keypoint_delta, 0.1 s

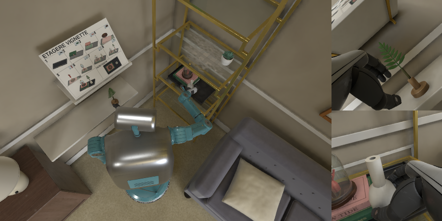R 290 1359 914, -10 61 79, 99 -1 13, 52, tips 15 14 124, 21 79 125, 4 82 125. L -301 1285 644, -47 66 58, 42 75 -51, 42, tips 15 -18 125, 21 -75 126, 4 -76 125. Base. Camera 2169, 5 89 44, 100 -5 0

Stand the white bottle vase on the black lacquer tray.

R528501502526500506498500495t501513499i500492499m500495499 L500500500502503497498496502t500500500i500500500m500500500 B500500500
